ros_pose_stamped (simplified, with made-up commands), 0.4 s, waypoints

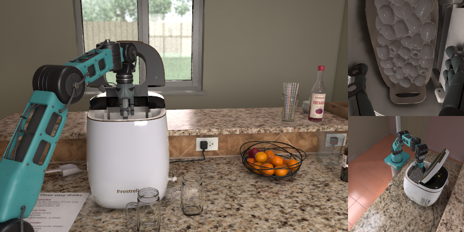R 482 -252 325, 2 -1 -100, 100 3 2, 106, tips 0 -63 121, 19 60 123, 0 62 123, -19 62 123. Camera -582 -349 600, 97 -7 -25, -7 -100 0
pose: {position: {x: 0.4820, y: -0.2522, z: 0.3252}, orientation: {x: 0.696, y: 0.718, z: 0.004, w: 0.010}}
gripper: {position: 0.1059}
thumb: {thumb_x: 0.0000, thumb_y: -0.0632, thumb_z: 0.1210}
index: {index_x: 0.0193, index_y: 0.0595, index_z: 0.1229}
middle: {middle_x: 0.0000, middle_y: 0.0624, middle_z: 0.1230}
ring: {ring_x: -0.0193, ring_y: 0.0624, ring_z: 0.1230}

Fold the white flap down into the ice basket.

pose: {position: {x: 0.4905, y: -0.2514, z: 0.3425}, orientation: {x: 0.695, y: 0.706, z: 0.039, w: 0.132}}
gripper: {position: 0.0870}
thumb: {thumb_x: 0.0000, thumb_y: -0.0423, thumb_z: 0.1256}
index: {index_x: 0.0193, index_y: 0.0474, index_z: 0.1250}
middle: {middle_x: 0.0000, middle_y: 0.0507, middle_z: 0.1256}
ring: {ring_x: -0.0193, ring_y: 0.0507, ring_z: 0.1255}
